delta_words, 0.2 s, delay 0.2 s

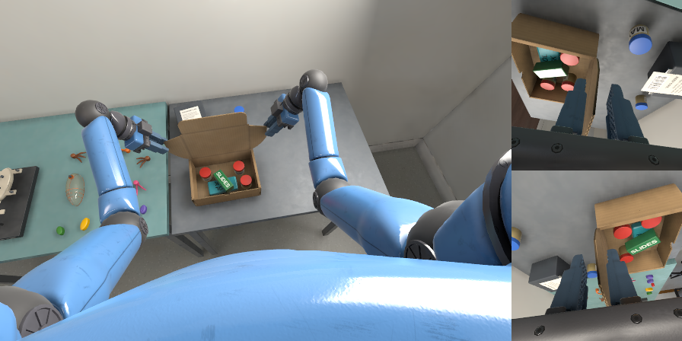R 47 703 504, -50 87 -5, 11 1 -99, 26. L -308 704 438, 48 87 13, -26 0 97, 27. Base. Camera 892, 0 90 44, 100 0 0

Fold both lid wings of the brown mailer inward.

R left 19 down 7 near 3 ccw 4 L right 21 down 6 away 4 cw 4 close 1 B500500500
